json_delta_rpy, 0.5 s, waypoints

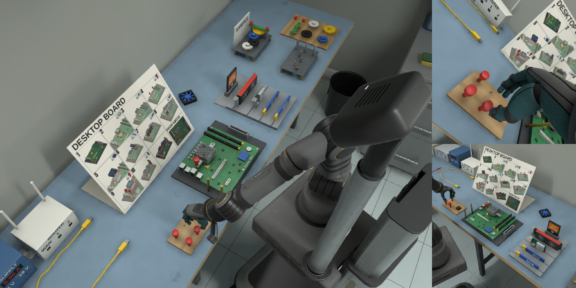R 261 344 80, 0 0 -100, 96 29 0, 29, tips 13 19 104, 20 60 105, 6 60 105. Base. Camera -167 651 1157, 45 -41 -79, -67 -74 0

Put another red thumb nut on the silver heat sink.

{"arm": {"position": {"x": 0.0, "y": -0.3, "z": -32.2}, "rotation": {"roll": 0.0, "pitch": 0.0, "yaw": -0.1}, "grip": 0.26, "thumb": {"thumb_x": 0.0, "thumb_y": 5.0, "thumb_z": 0.0}, "index": {"index_x": 0.0, "index_y": -6.0, "index_z": 0.0}, "middle": {"middle_x": 0.0, "middle_y": -5.0, "middle_z": 0.0}}, "base": {"forward": 0.1, "left": 0.1, "turn_left": 0.0}}
